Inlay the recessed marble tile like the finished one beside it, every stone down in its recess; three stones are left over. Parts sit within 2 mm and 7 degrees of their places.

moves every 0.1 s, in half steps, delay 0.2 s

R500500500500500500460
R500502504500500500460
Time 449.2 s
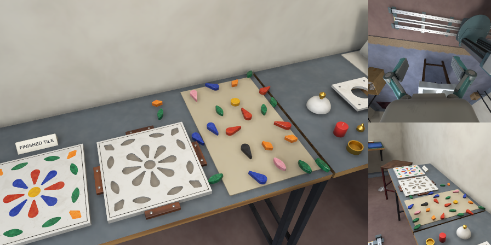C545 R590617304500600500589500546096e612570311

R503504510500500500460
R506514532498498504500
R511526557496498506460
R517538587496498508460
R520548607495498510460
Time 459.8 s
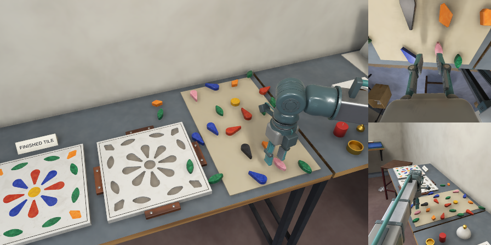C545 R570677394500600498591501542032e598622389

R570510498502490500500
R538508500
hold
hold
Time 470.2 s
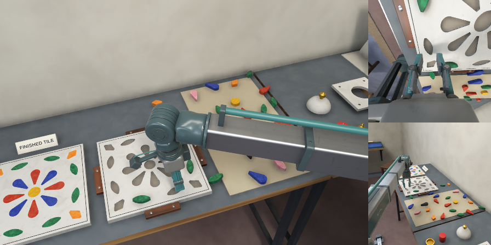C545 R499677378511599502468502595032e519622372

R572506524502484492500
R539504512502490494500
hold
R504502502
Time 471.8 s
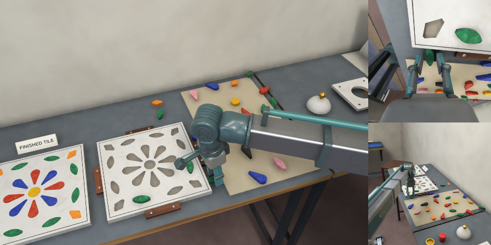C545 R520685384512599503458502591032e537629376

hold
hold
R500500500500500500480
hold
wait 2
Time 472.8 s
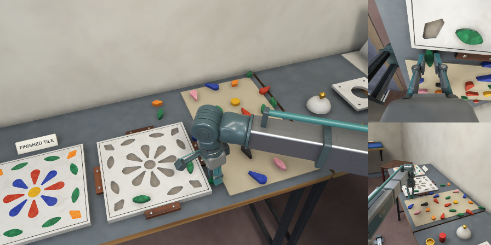C545 R520685384512599503458502591020e537629376

R496460498
R490454497
R471460490498498504500
R447468481498494506500
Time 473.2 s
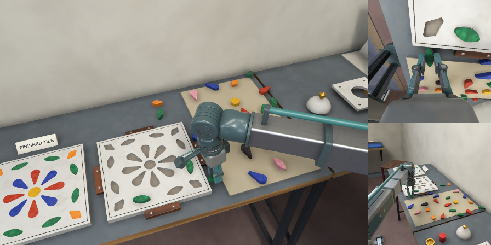C545 R519681384512599503458502591020e536624376

R418480473497492510500
R396492466497490512500
R388504463497492512500
R394512462497492512500
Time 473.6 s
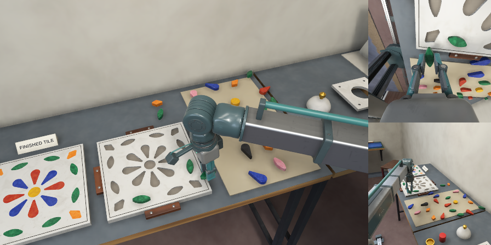C545 R507676380507600502454502589020e528620373

R414514469497492510500
R443514481
R469510490
hold
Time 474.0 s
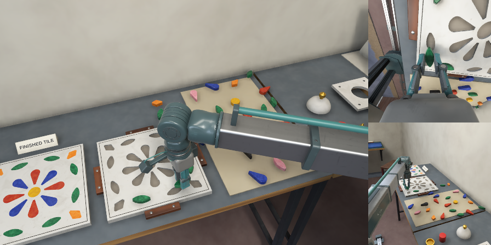C545 R493678375502600500450500587020e515622369

R498502498500500502500
hold
hold
hold
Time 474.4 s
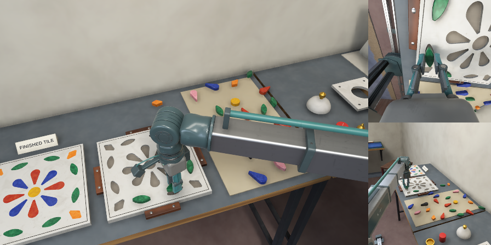C545 R490679374500600500449500586020e514623369

R500510500500500502500
R500518500
R500524500498500502500
R500520500
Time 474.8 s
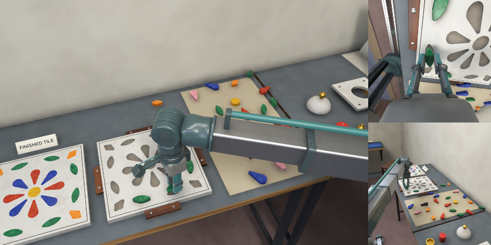C545 R490680374499600500449500586020e515624369

R500516500
R500512500
R500508500
hold
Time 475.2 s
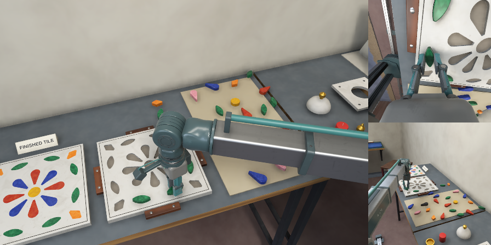C545 R490683374499600499449500586020e515627369

hold
R500502500500500500518
hold
hold
hold
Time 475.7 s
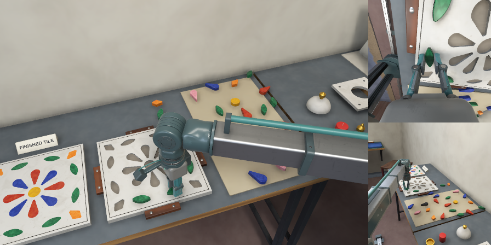C545 R490683374499600499449500586021e515627369

hold
hold
R500498500
R500486500
R500474502
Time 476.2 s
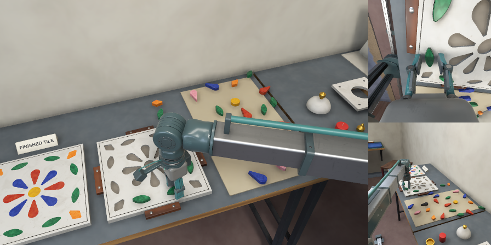C545 R490684374499600499449500586038e515627369

R504468506
R513470517
R532476540500502500500
R552480565
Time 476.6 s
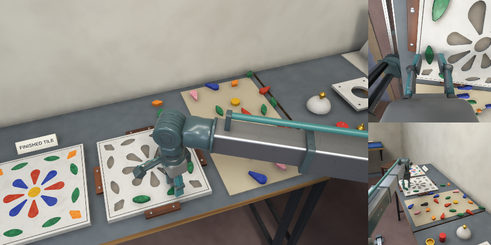C545 R490680375499600499450500586038e516623370

R571486590500504500500
R584492605
R591498615500504498500
R593500617502506498500
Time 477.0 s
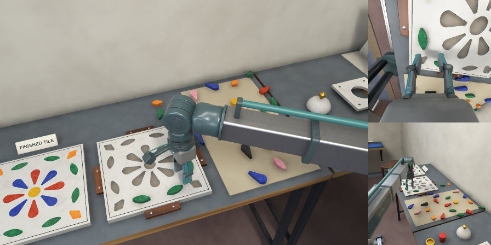C545 R501676388499600499451500587038e526621382

R593502617
R593502617502506498500
R593506617
R591508615500504498500
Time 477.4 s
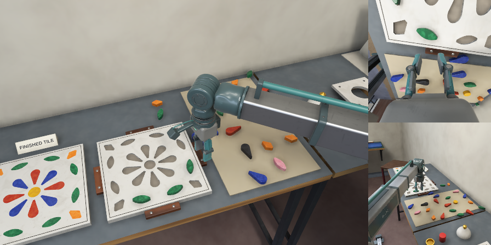C545 R515676406499600500453500588038e540621398

R584510607500504500500
R574512594502504500500
R554512567
R532510540
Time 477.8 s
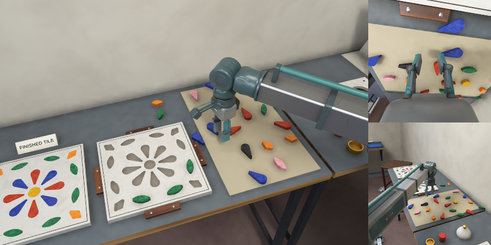C545 R532678427499600499456500590038e553622414

R515506519
hold
hold
hold
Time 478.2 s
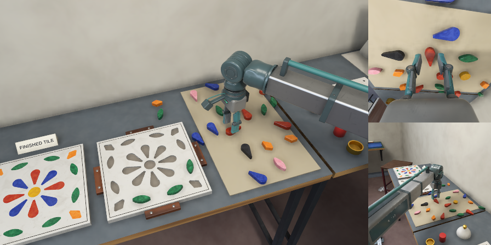C545 R536679433500600500456500590038e557623419

R498514500500502500500
R498526498
R498532498
R500526498
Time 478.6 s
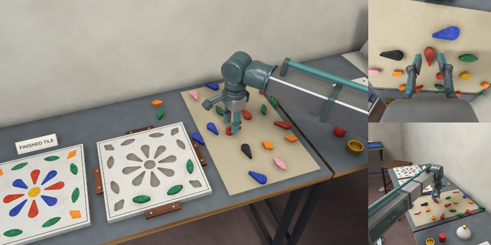C545 R536682433500600500457500590038e557625419

R500516500
hold
hold
hold
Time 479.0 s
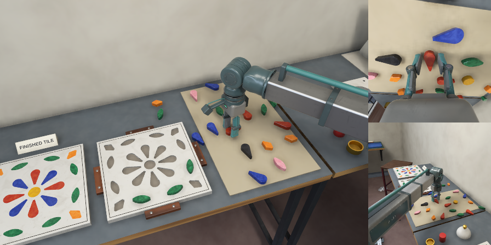C545 R536685433500600500457500590038e556628418

R500500500500502500479
hold
hold
hold
hold
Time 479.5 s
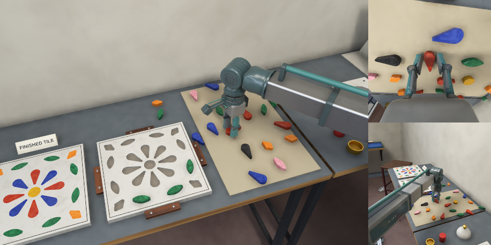C545 R536685433500600500458500591026e556628418

hold
R500498500
R500484500500498500500
R498468500
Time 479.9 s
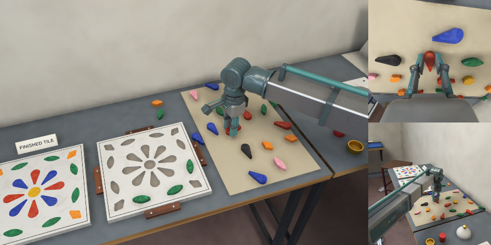C545 R536685433500600500458500591026e556628418

R492458496
R481458491
R453466477500502500500
R422472463500504500500
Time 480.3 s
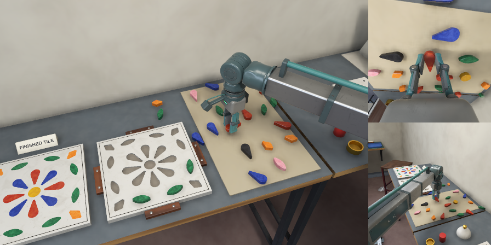C545 R535679432500600500457500590026e555623418

R391482448500506500500
R372490439500506500500
R362496434500506500500
R358498432500508500500
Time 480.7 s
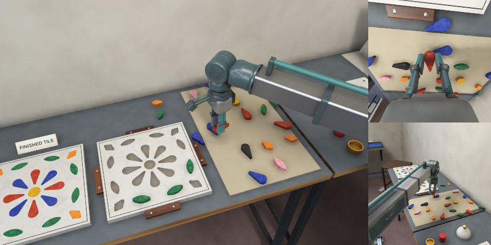C545 R519675424500600500460500592026e540620412

R358500432498508500500
R358500434498508500500
R360502432498506502500
R358502432500506502500
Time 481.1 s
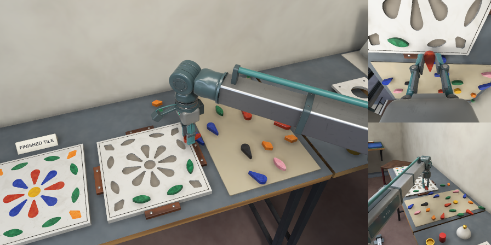C545 R494675413501600500464500593026e517619403

R360506432500506502500
R360508434500508500500
R372512439
R387514447500506500500
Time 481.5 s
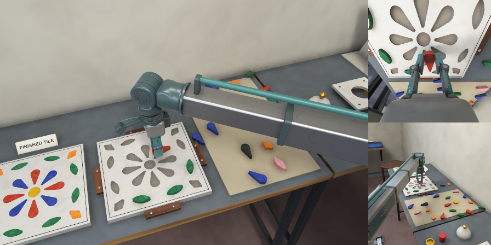C545 R470676401500600500467500595026e494620393

R420514461
R450514475
R477508489
R492504496
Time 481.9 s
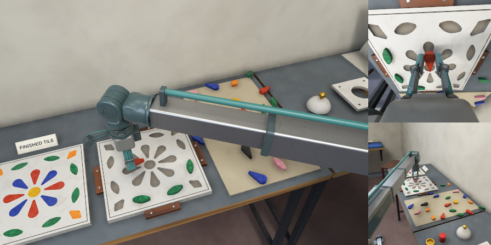C545 R454678393500600500470500595026e478622387

hold
hold
R500510500
R500518500
R498524500
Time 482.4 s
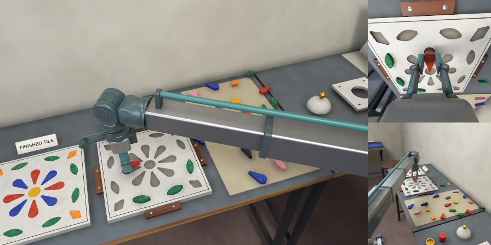C545 R453679393500600500470500595026e477623387

R498520500
R500516500
R500512500
hold
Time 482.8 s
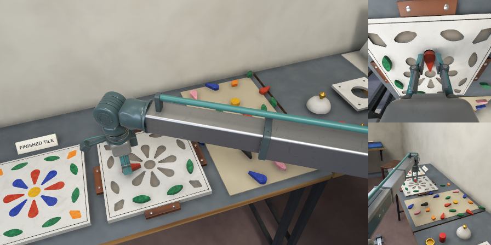C545 R453683393500600500470500595026e477626387

R500504500
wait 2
R500502500500500500540
R500502500500500500540
R500502500500500500540
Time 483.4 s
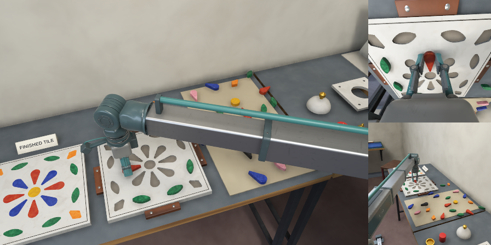C545 R453683393500600500470500595026e477627386

R500502500500500500540
R500500500500500500536
hold
hold
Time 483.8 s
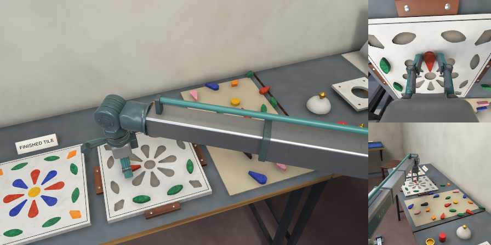C545 R453684393500600500470500595050e477627386

hold
R500492500
R500480500
R504470502
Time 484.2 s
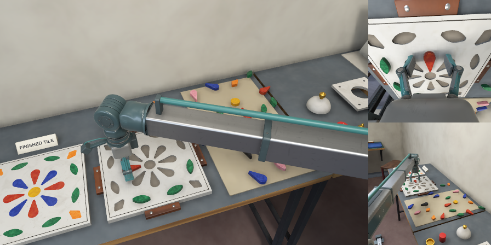C545 R453684393500600500470500595068e477627386

R510468507500498500500
R531472518500494498500
R560478535500490498500
R589484553502486496500
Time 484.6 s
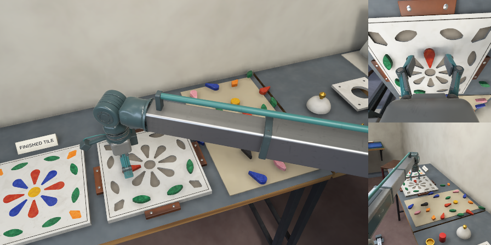C545 R455678394500600500469500595068e479622387

R614490567502482496500
R627496575502480496500
R635500578502480496500
R635504578502480496500
